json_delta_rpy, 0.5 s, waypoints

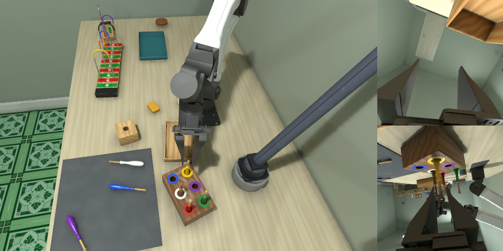R 186 -26 105, 15 80 -58, -98 17 -2, 23. L 352 298 126, 96 -11 -24, 8 99 -14, 75. Camera 270 249 634, -16 -58 -80, -98 19 6

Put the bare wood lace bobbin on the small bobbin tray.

{"right": {"position": {"x": 15.1, "y": 22.9, "z": 37.2}, "rotation": {"roll": -0.1, "pitch": 0.6, "yaw": 0.1}}, "left": {"position": {"x": 0.0, "y": -0.1, "z": 0.0}}}
